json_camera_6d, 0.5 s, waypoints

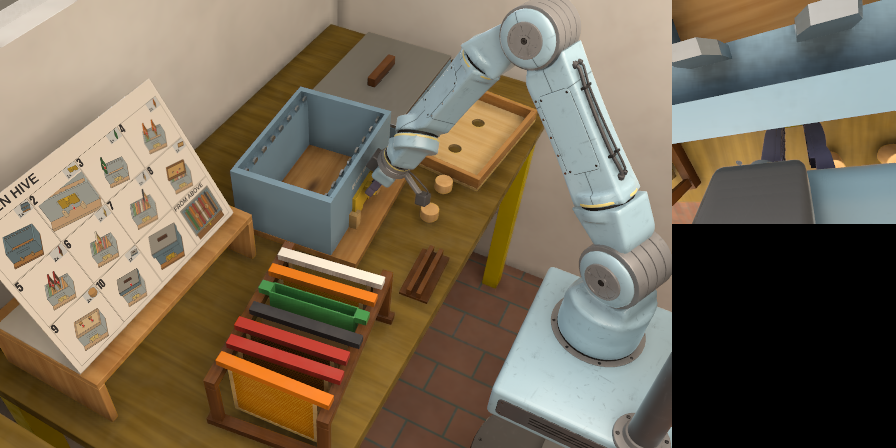R 75 -73 1515, -41 49 77, 41 -66 63, 17. Camera 1125, 0 -70 -72
{"arm": {"position": [0.075, -0.073, 1.515], "rotation": [-0.814, -0.577, -0.065, 0.415, -0.656, 0.630], "gripper": 0.017}}

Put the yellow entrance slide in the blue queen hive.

{"arm": {"position": [0.075, -0.064, 1.523], "rotation": [-0.815, -0.576, -0.066, 0.414, -0.657, 0.630], "gripper": 0.012}}
